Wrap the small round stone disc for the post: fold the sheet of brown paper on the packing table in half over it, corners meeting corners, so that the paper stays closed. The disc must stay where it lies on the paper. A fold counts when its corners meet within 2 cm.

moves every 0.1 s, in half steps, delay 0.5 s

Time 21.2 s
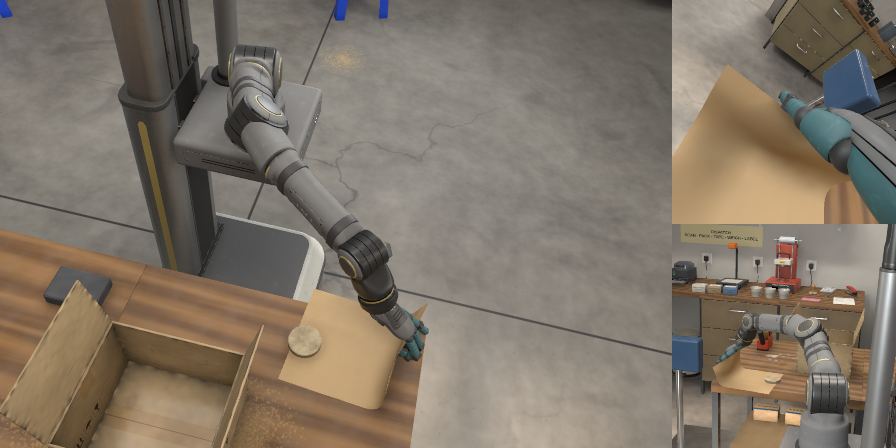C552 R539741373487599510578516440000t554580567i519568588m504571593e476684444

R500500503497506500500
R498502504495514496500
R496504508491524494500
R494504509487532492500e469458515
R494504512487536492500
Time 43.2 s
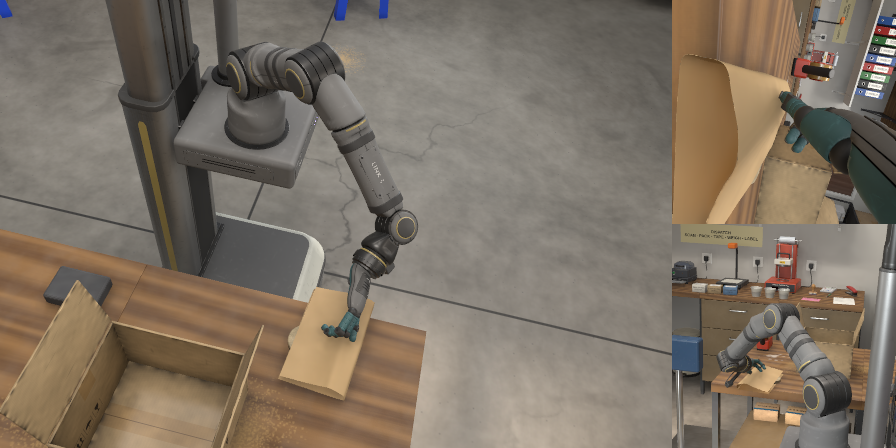C552 R512741383423561480511483402000t554580567i519568588m504571593e500666462

R502502503503498493500
R506502508504494485500
R509502513505488477500
R512504516506486471500
R513504518507484465500
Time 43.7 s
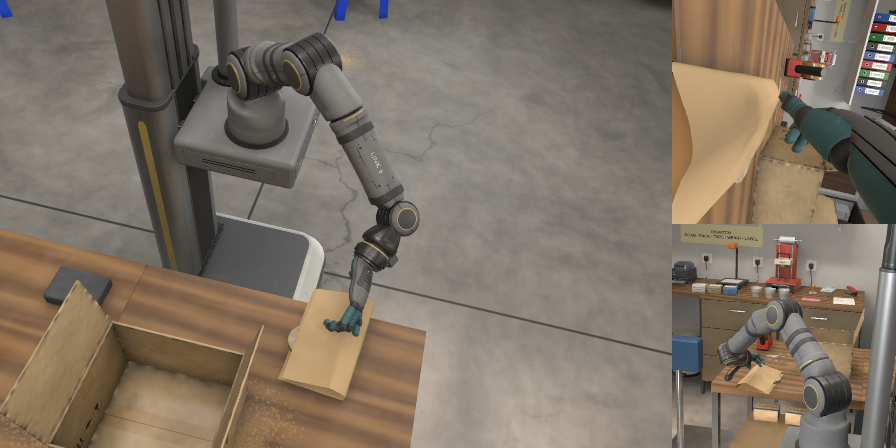C552 R512739383424562480511482402000t554580567i519568588m504571593e499665463

R514504519509484461500
R512504521509484461500
R512506521509484464500
R511506519509484464500
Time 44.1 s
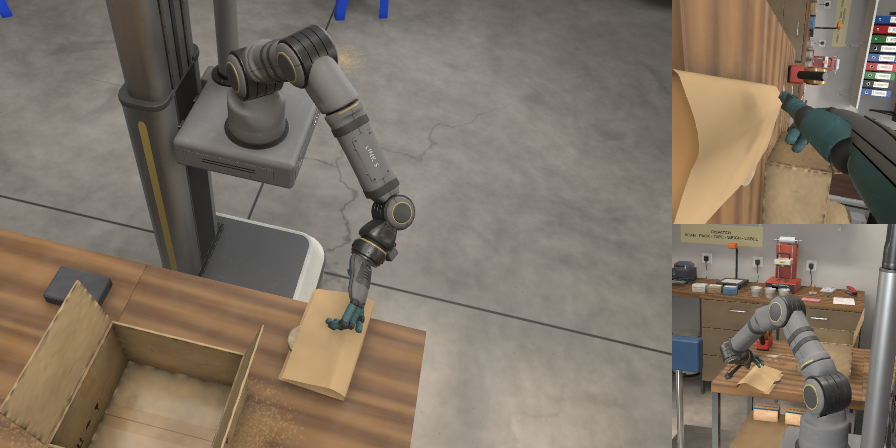C552 R514740384434572478515484402000t554580567i519568588m504571593e496660465

R514506519509484464500
R511506519509484461500
R511508519508484463500
R511512519509482464500e469488508
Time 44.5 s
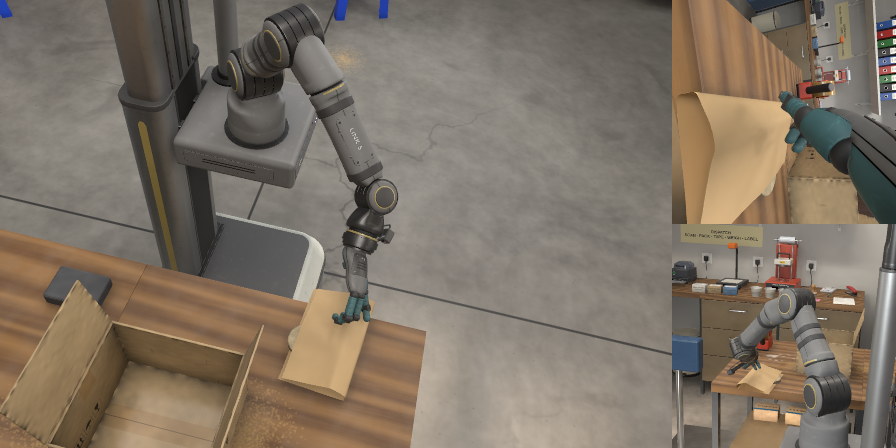C552 R517741389458587476522485404000t554580567i519568588m504571593e490654470

R514520522509484464500
R511530519508486470500
R510538517508490477500
R507542510505494486500
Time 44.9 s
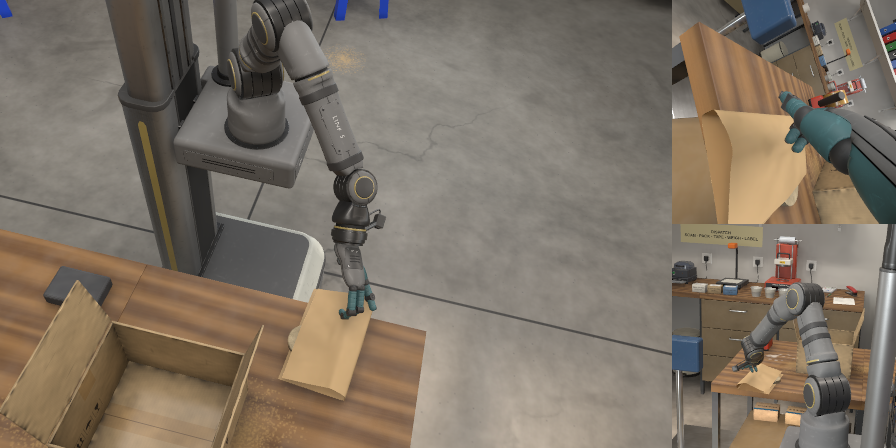C552 R520743392482596478528484406000t554580567i519568588m504571593e484650473

R505542504
R503536500
R502528499
R506518498
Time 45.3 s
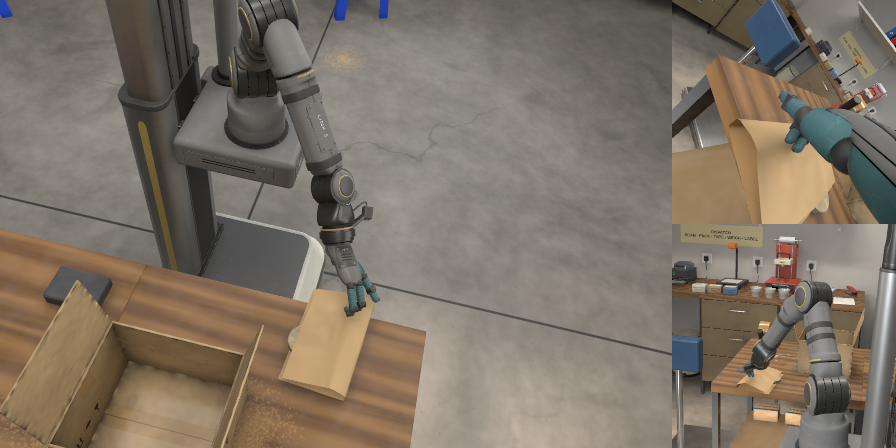C552 R522749396500598482533483407000t554580567i519568588m504571593e479650471

R510508497
R522506496500502500500
R534506495502506499500m500500502
R546506492502512499500
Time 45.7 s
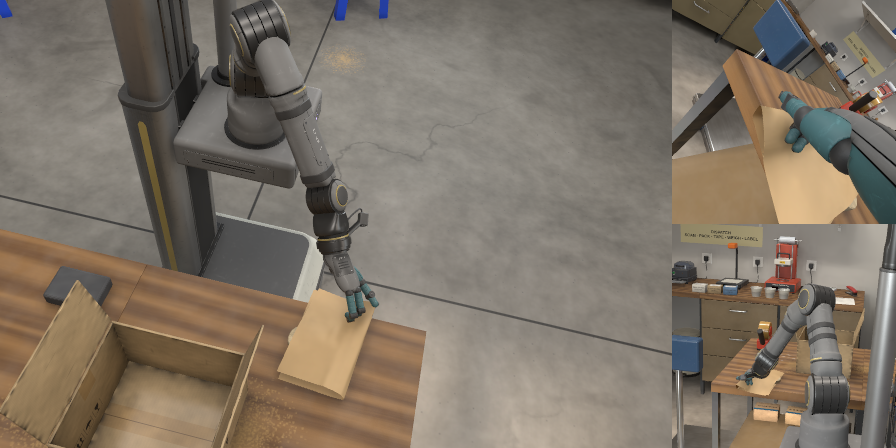C552 R523755396502598483533483407000t554580567i519568588m504571593e477653466

R552506490503514500500m500501503
R540506494501510502500m500502503
hold
Rm501503504
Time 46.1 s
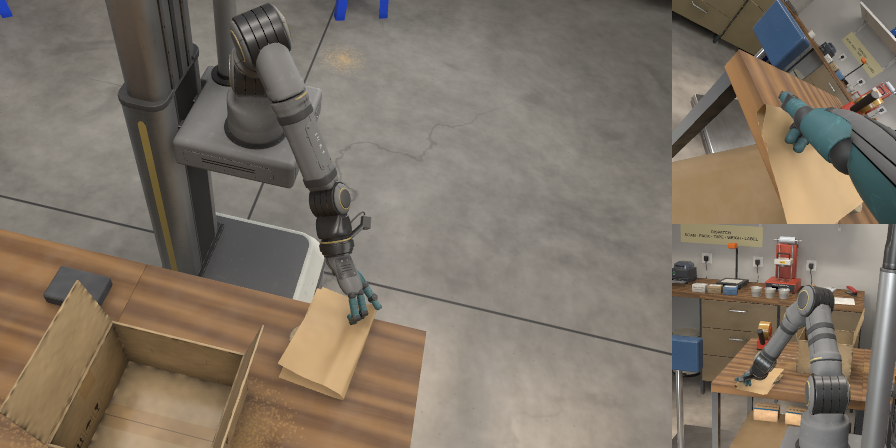C552 R527755395503598482531482407000t554580567i519568588m504570592e479655465

hold
R504506499503500500500m501503504
hold
R503508500m501504503
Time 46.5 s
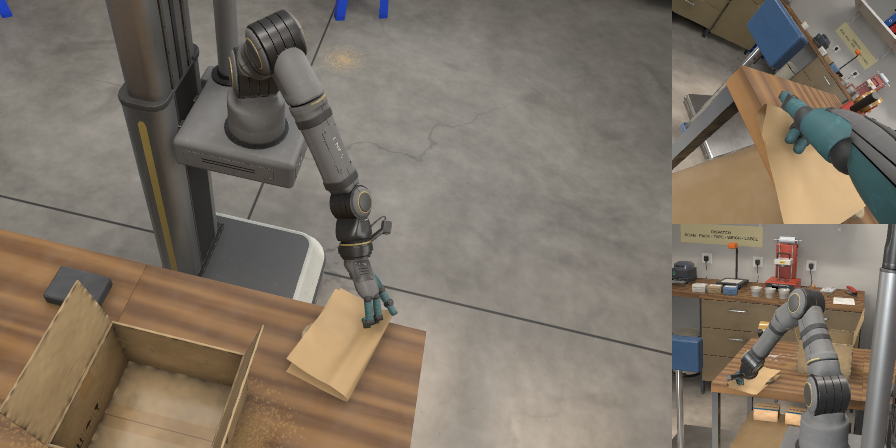C552 R532755394501598481525482405000t554580567i519568588m503569592e484656464

hold
R506508501
R513508498503502500500
R525508494503506500500
R540508491503512500500
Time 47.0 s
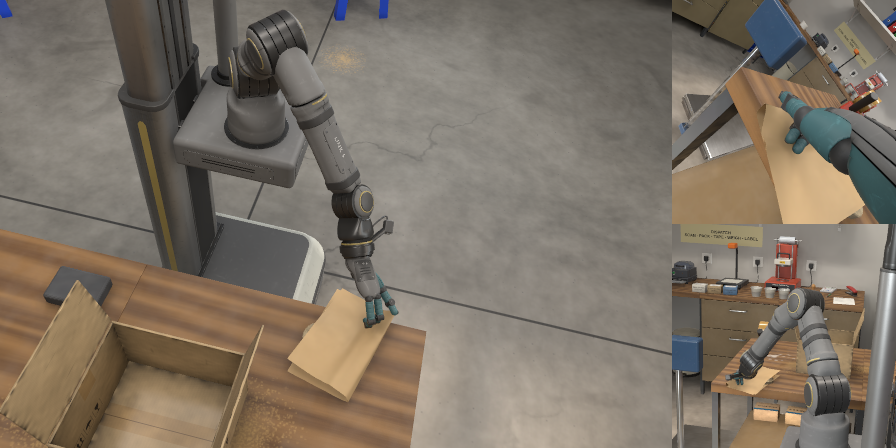C552 R533755394501598481525482405000t554580567i519568588m504570593e485656464

R553508489503516500500
R561508488503518500500
R564508486503518500500
R563508482503520500500
R560508477503520500500
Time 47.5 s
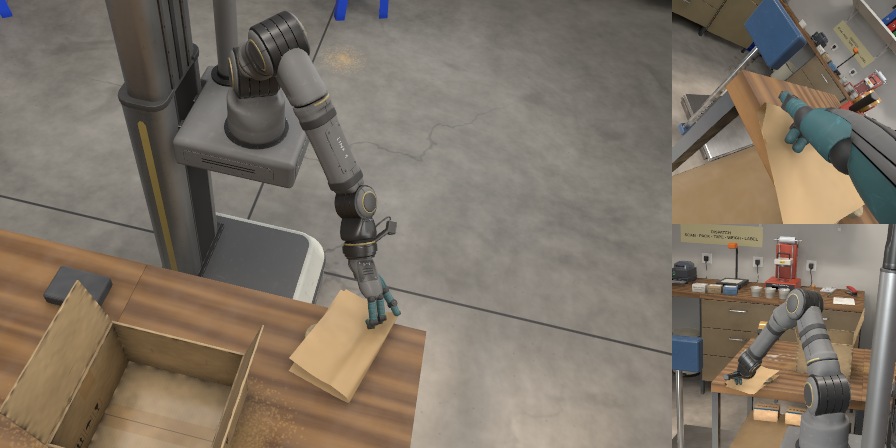C552 R536755393501598481521482404000t554580567i519568588m504571593e487658464

R554508469503518500500
R548508463503518500500m500501502
R537508456503518500500m500500502
R529510452502520499500
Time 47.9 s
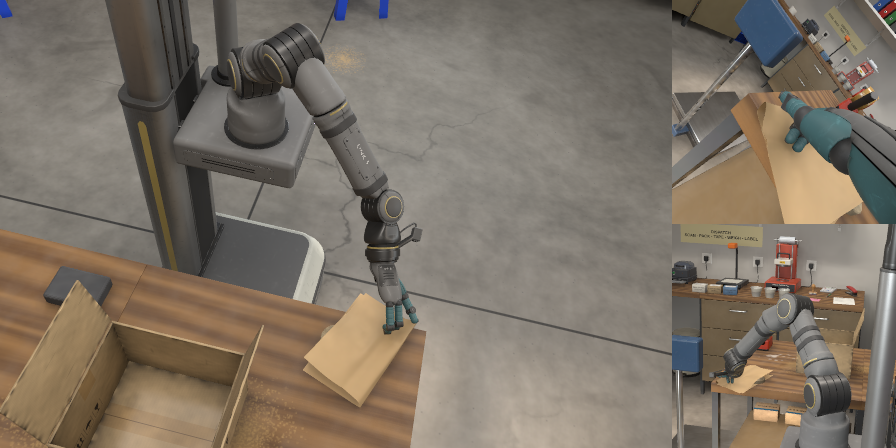C552 R547755390498598481509482402000t554580567i519568588m504572594e494664461

R519510447502520499500
R509508444502518499500m501502503
R499508444503518500500m501503503
R491508447503518500500m501504503
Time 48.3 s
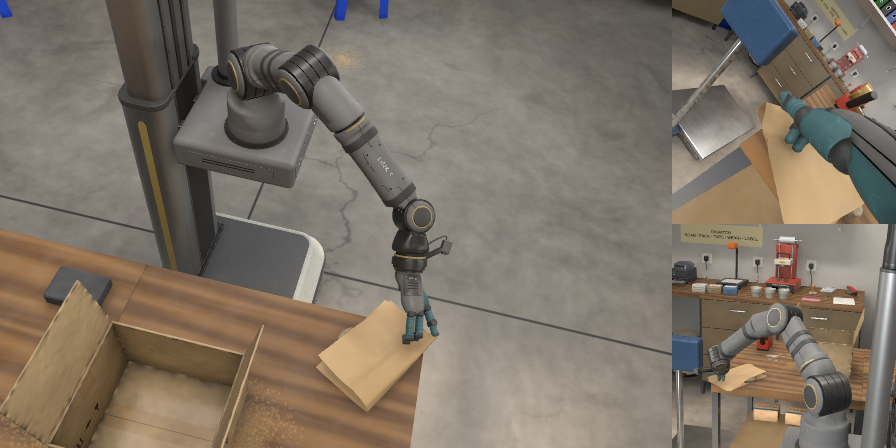C552 R555755384496598482497482402000t554580567i519568588m504571593e501673458

R492510464
Rm500505503
hold
Rm499505503
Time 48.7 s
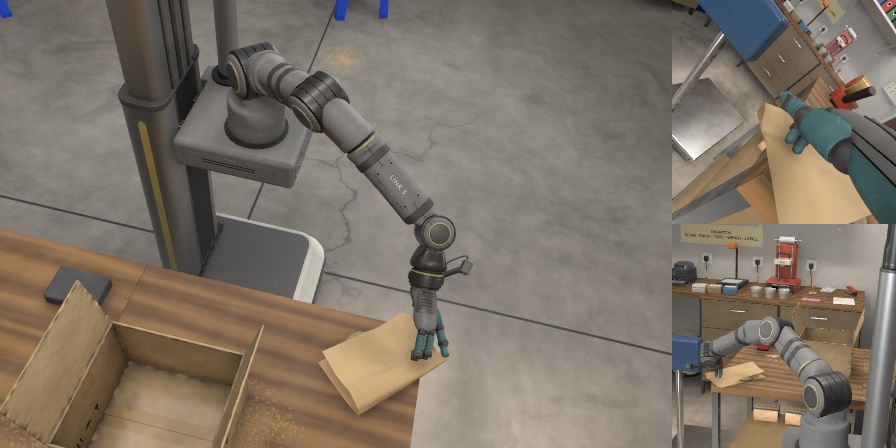C552 R557755374494598483485482403000t554580567i519568588m504569593e505684455

Rm499505503
Rm499505503
R495510494500500500500m500505503
R489510485498500501500m500505503
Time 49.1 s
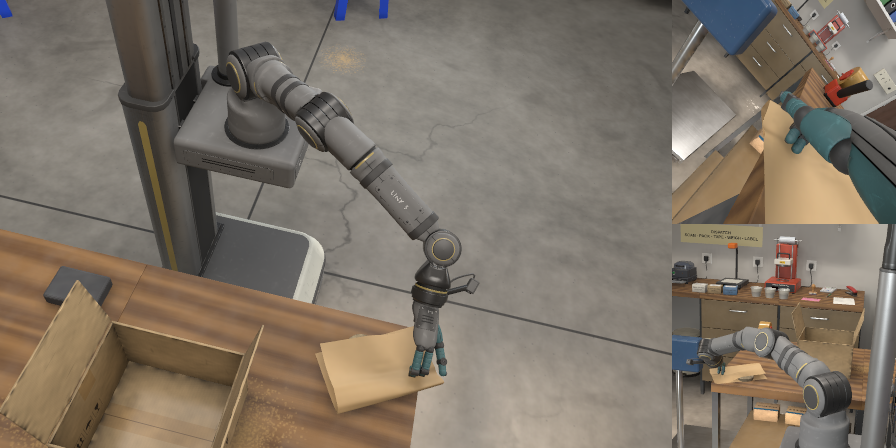C552 R556755369493598483480482404000t554580567i519568588m505569593e507690454

R482510476498500501500
R479510468497500502500
R478510466496500501500
R478510466496500501500
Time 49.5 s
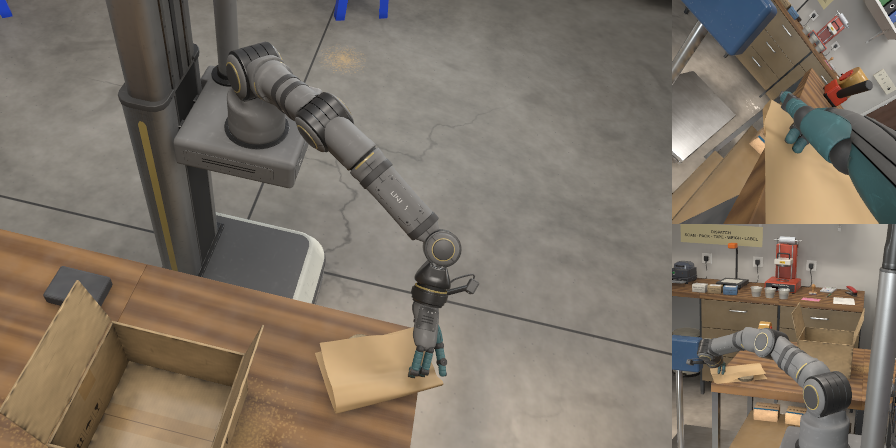C552 R556755369493598483480482404000t554580567i519568588m504571593e507690454

R477510468497500500500m500502502
R476510470498500501500
R477510475498500501500m500501502
R480510482m500500502
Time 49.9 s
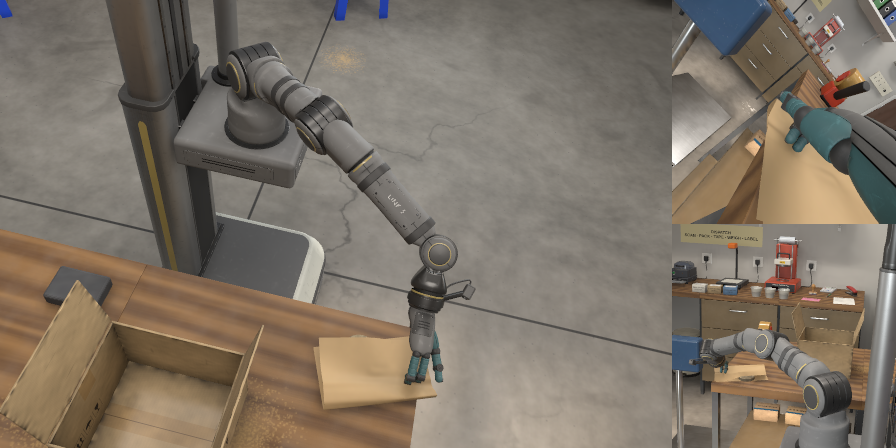C552 R553755365492598480480478404000t554580567i519568588m504572594e507693453

R484510494
R485510511
R486508525m499500502
R485508533506500498500m499498502
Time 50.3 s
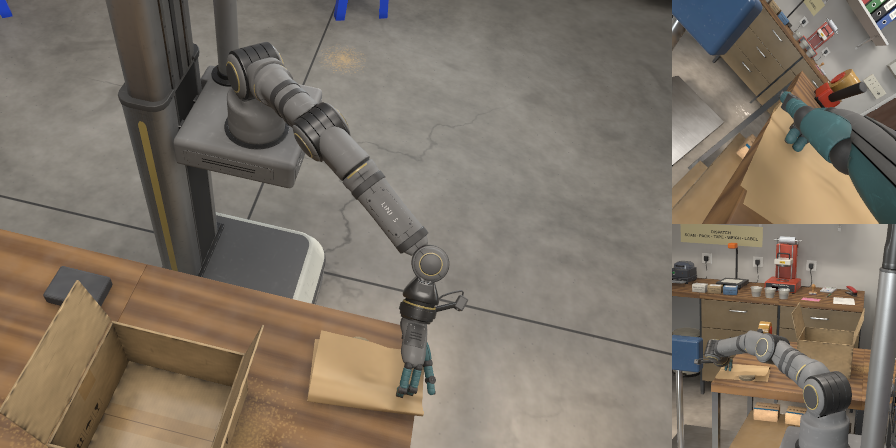C552 R549755359491597476480475405000t554580567i519568588m504573594e506696452

R487508537509500499500e477456502
R490508537509500499500m499495501
R491508539509500499500m499494500
R491506536m499493500
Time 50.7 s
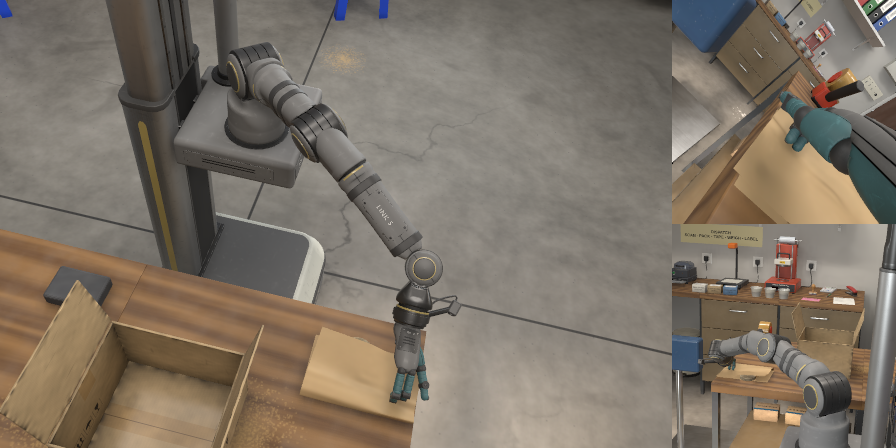C552 R546755358491596475480474406000t554580567i519568588m505574594e504691452

R494502526m500493500
R498494514m500494500
R501478504504500499500
R501462502
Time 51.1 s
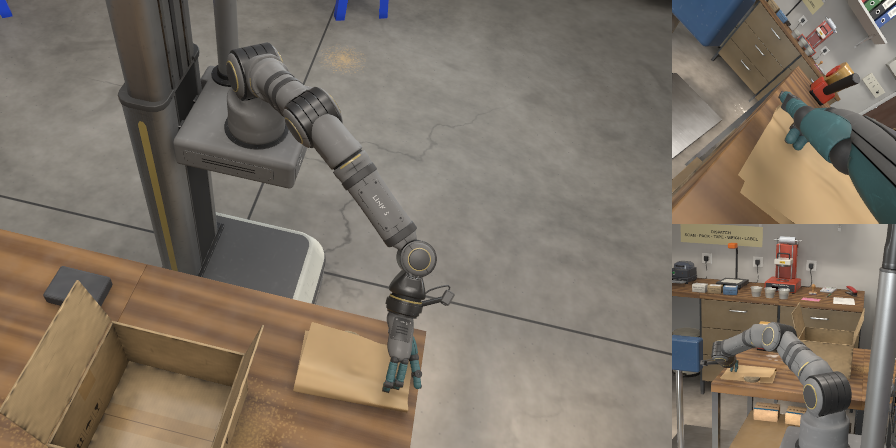C552 R544755364492597478480476405000t554580567i519568588m504575594e501683452

R500450500m501501500
R501450502m501503500
R500466500
hold
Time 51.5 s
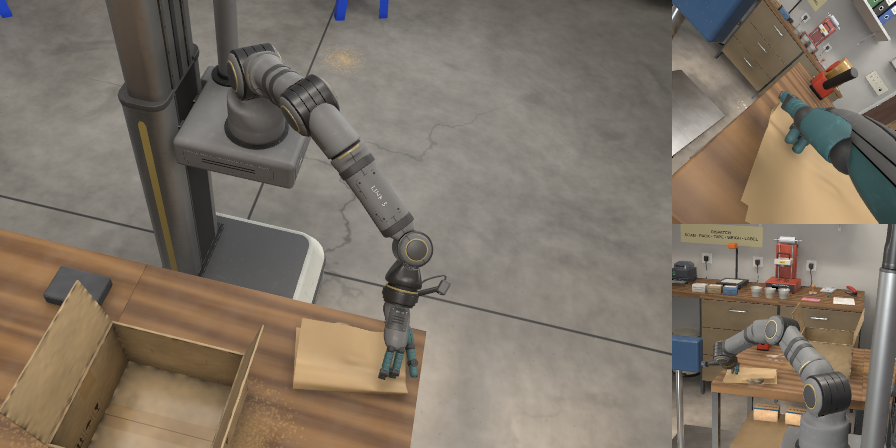C552 R543754368492598480480478404000t554580567i519568588m503569594e499679453

R500496500
hold
hold
R480500500500496500500
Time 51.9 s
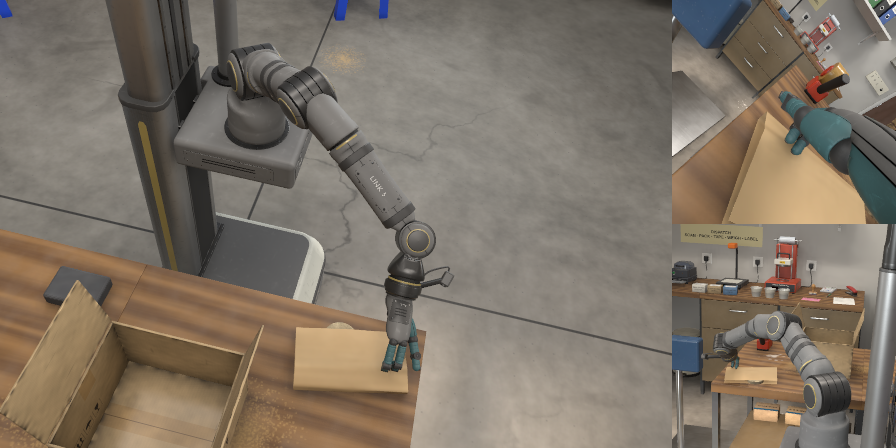C552 R543746368493598481480480404000t554580567i519568588m504570594e498675455

R456500500500490500500
R423498499503484500500
R401500502504478499500e429444511
R388500502504476499500e424446515
R388502502504476499500e430454516
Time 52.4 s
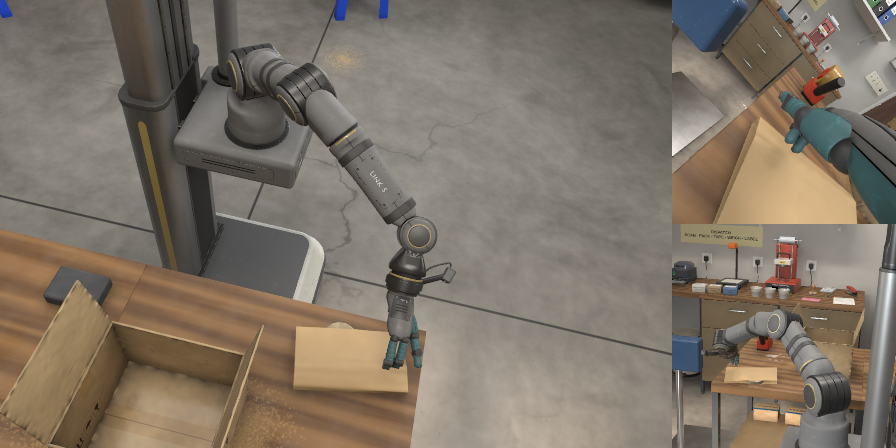C552 R543745368493598481480480404000t554580567i519568588m504570594e497674455

R410512501503480500500e449472512
R432526502503486500500
R461540501
R480544500500496500500
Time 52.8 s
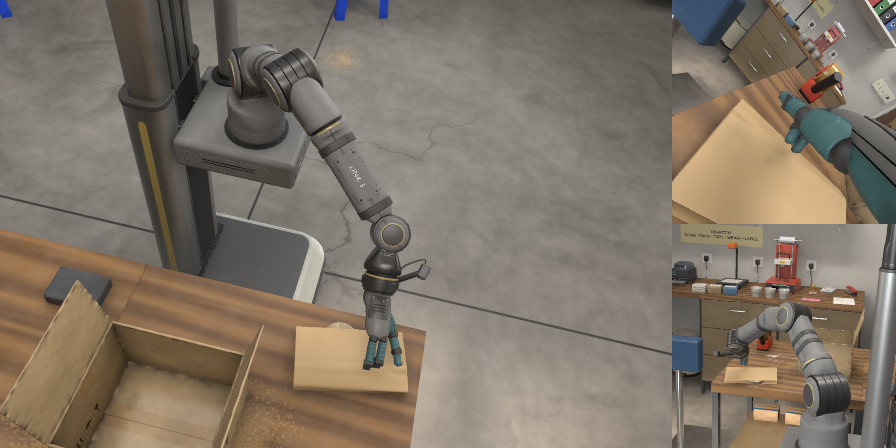C552 R528745368495598481491481402000t554580567i519568588m504570594e486665457

R493540500
R498532501
R504518502
R509508506500502500500
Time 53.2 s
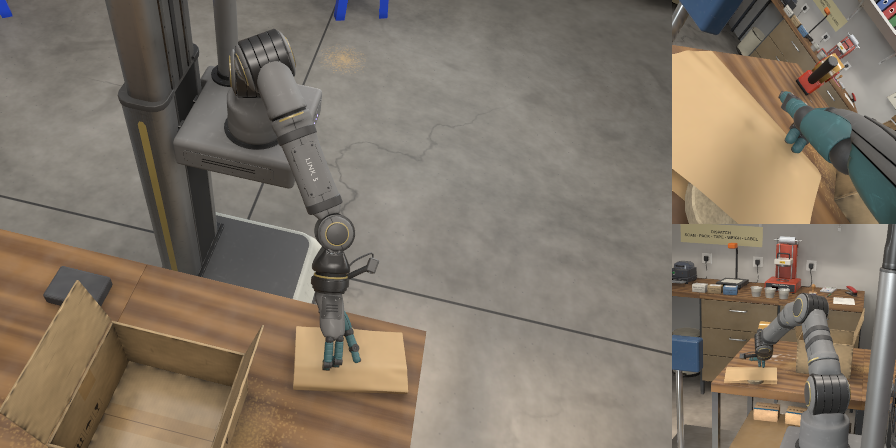C552 R512749368497598483503483402000t554580567i519568588m504570594e479662458

R515506511500506500500
R522506514502512499500
R525506514503514500500m500499501
R523504515503516500500
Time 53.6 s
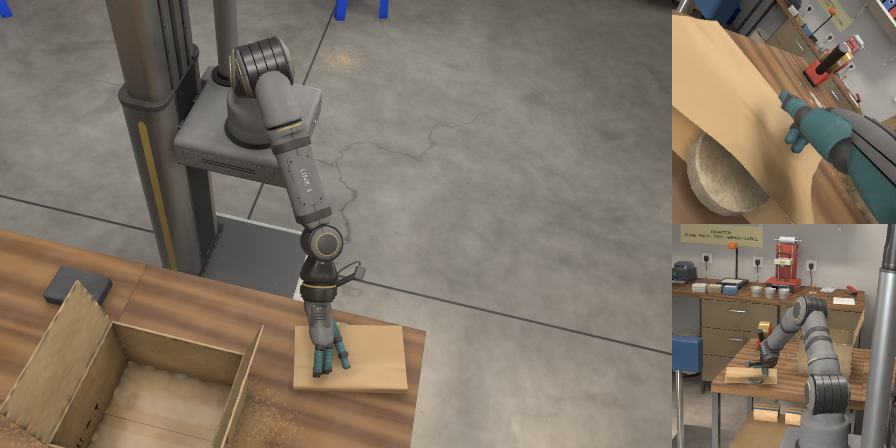C552 R511755368497598482504482402000t554580567i519568588m504570593e480664456

R517500510
R510492507
R504476502m500498501
R501460502
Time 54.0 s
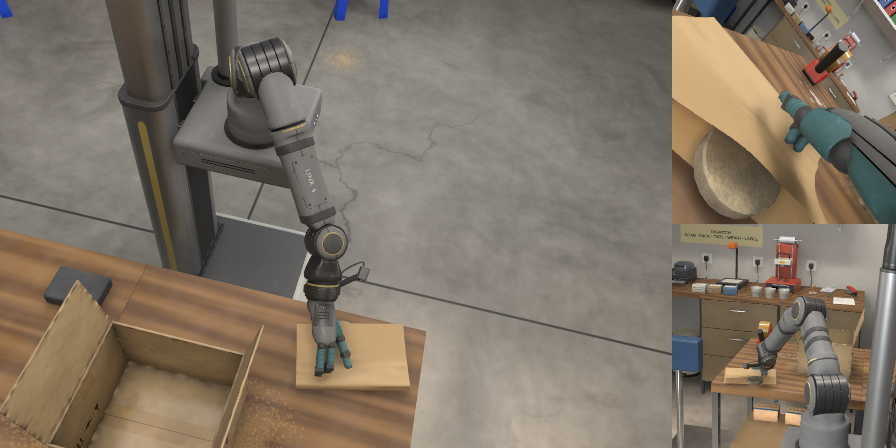C552 R514755370496598482498482402000t554580567i519568588m504572593e482664456

R500452500
R503452500m500501500
R503468500
hold
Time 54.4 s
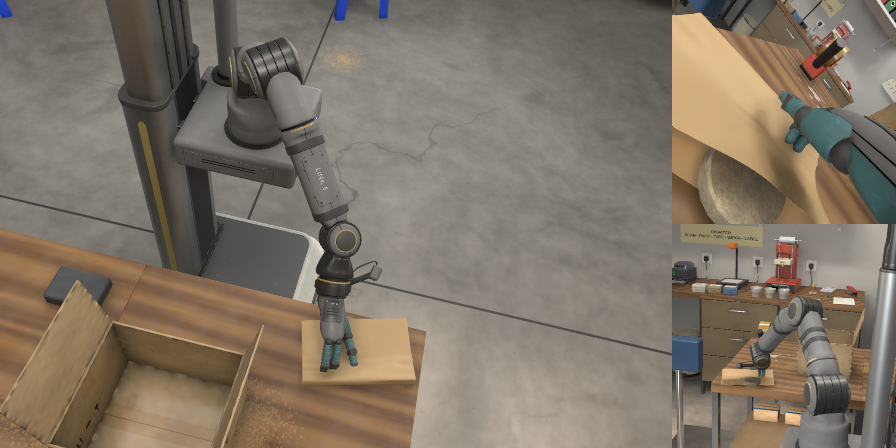C552 R516753371495598483493483402000t554580567i519568588m504571593e483663457

R500496500
hold
hold
R495488514500498500500
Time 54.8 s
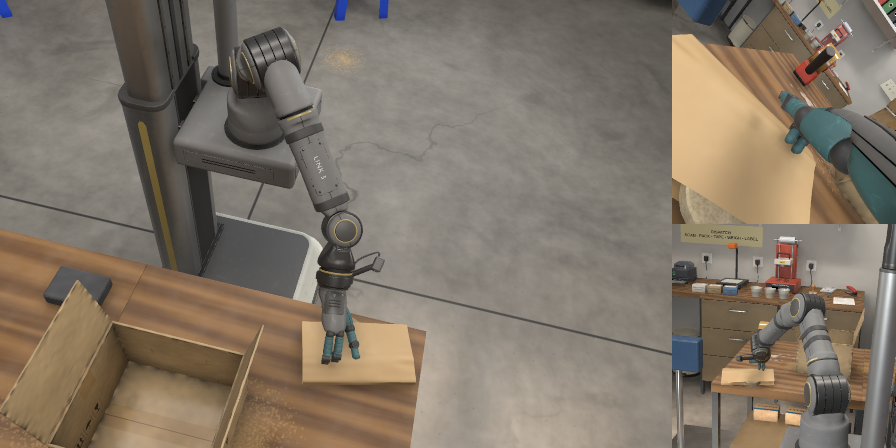C552 R516746371495598483493483402000t554580567i519568588m504571594e482660460

R489472530500494500500
R484452553501488502500
R480442568503484500500
R475444582503482500500
R470452588503480500500
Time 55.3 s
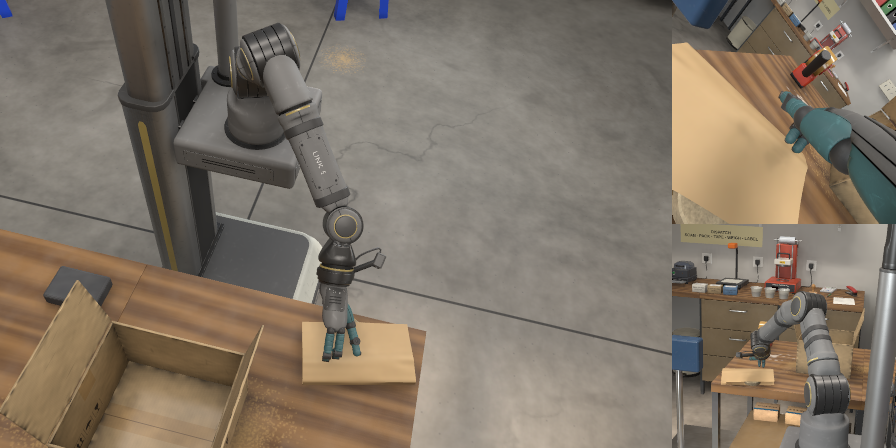C552 R516745371495598483493483402000t554580567i519568588m504571594e481659461

R469462594503480500500
R470470598504480499500
R469476601506480501500
R470480595504482502500
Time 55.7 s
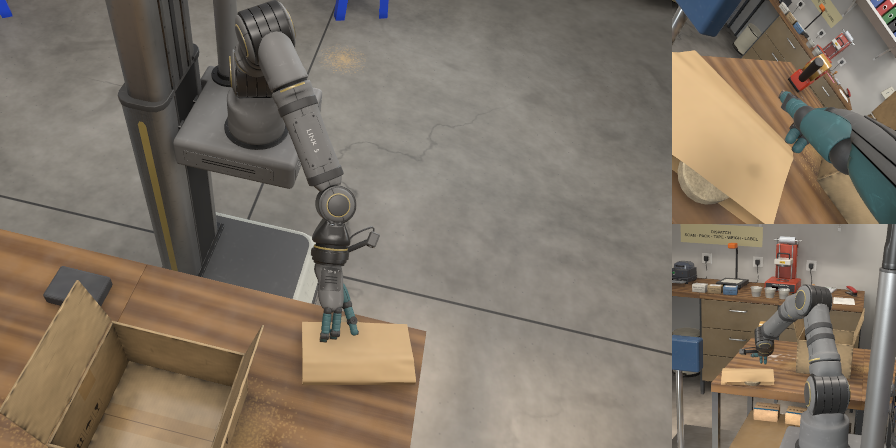C552 R512735383497599483502483401000t554580567i519568588m504571594e477649473

R481488566503488500500
hold
hold
hold
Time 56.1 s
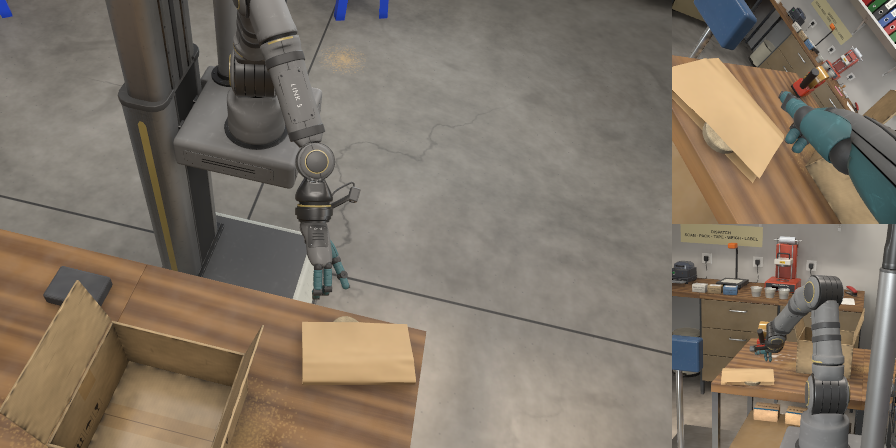C552 R507729398499599484513484402000t554580567i519568588m504571594e474641492

hold
hold
hold
hold
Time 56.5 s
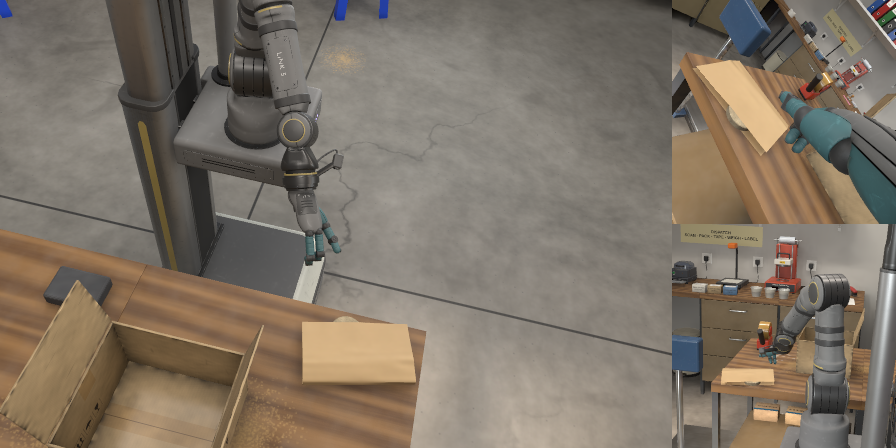C552 R503727409500599485520486403000t554580567i519568588m504571594e474639501

hold
hold
hold
hold
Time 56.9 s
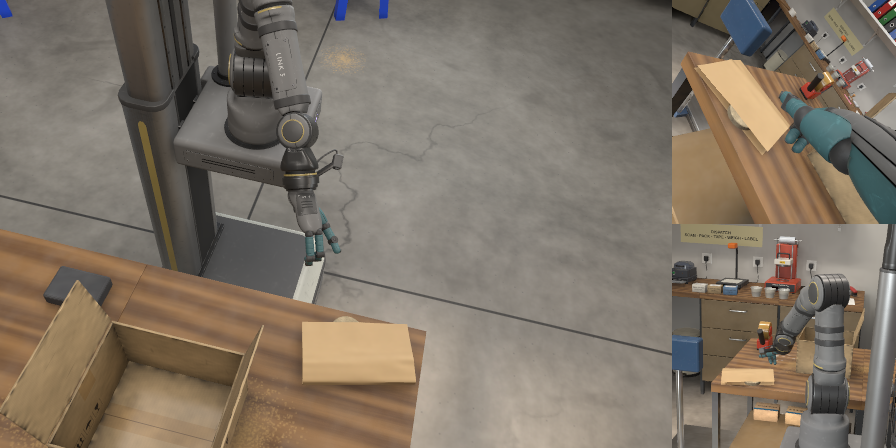C552 R503727409500599486520486403000t554580567i519568588m504571594e474639501

hold
hold
hold
hold
